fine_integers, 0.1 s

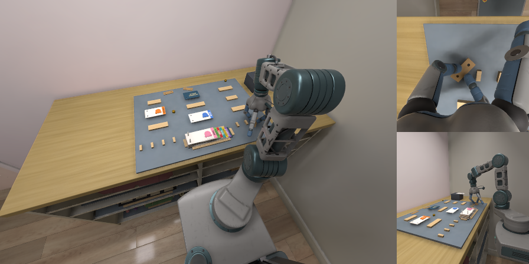R 398 -287 998, -12 -12 -99, 68 71 -17, 14, tips 0 -17 157, 124 0 138, 0 17 157, -124 0 138. Base. Head -17 53. Camera 11 141 1545, 58 -17 -80, -29 -96 0
39787,-28733,99783,-11370,-28454,2362,1443,0,-1661,15745,12443,0,13768,0,1682,15710,-12413,0,13804,0,0,0,-2901,9272

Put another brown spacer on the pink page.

39786,-28747,99576,-11374,-28449,2495,1423,0,-1654,15746,12435,0,13776,0,1665,15719,-12425,0,13834,0,2,-2,-2905,9266
